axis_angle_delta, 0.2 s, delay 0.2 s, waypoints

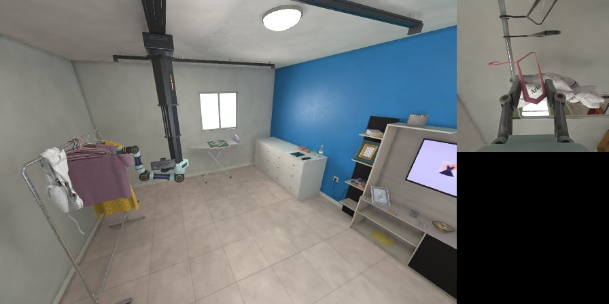R 363 -493 1438, 62 -78 0, 0 0 -100, 44. Base. Camera 1303 1030 1938, -89 -29 -36, -30 95 -2

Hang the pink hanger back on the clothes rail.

position: 0.5 -3.3 0.0; rotation: 0.54 0.54 0.64 0.3; gripper: 3.5
base: 0.0 0.0 0.0
